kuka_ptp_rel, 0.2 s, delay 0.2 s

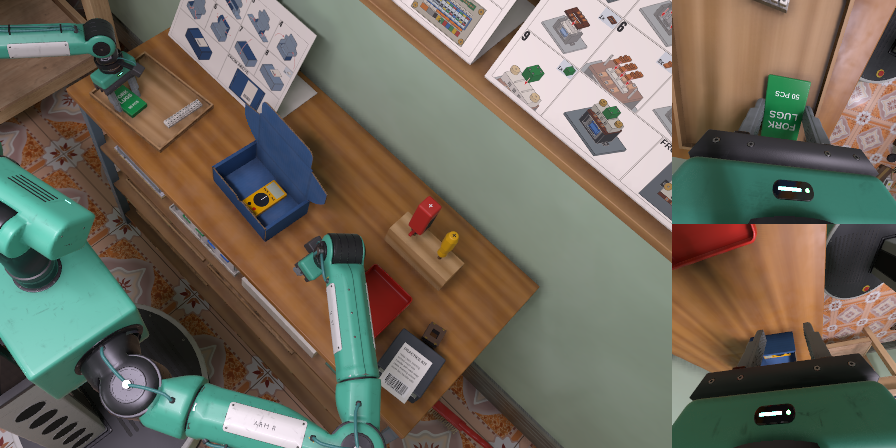R joints 99 59 -93 115 -72 76 -35, 518 -214 130, 0 34 -94, -100 0 0, 56. L joints 73 87 -80 111 96 -77 -55, 467 471 20, 5 -20 -98, -98 -20 -1, 54. Torso joints 536. Base. Camera 79 -548 1446, 37 25 -89, 75 -65 13

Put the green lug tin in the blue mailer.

L: PTP_REL {A1 2.18, A2 -0.73, A3 2.84, A4 1.33, A5 0.95, A6 -3.87, A7 5.40}
L: GRIP(43.4)
